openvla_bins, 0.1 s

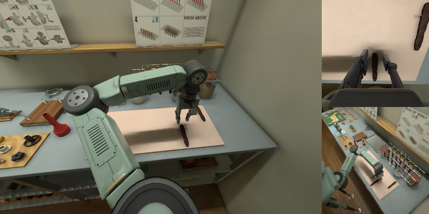R 110 56 541, -1 70 71, 99 -7 8, 38. Base. Head -6 43. Camera 476, 0 -73 -68

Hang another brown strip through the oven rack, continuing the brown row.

128 130 130 128 128 128 80 128 128 128 128 128
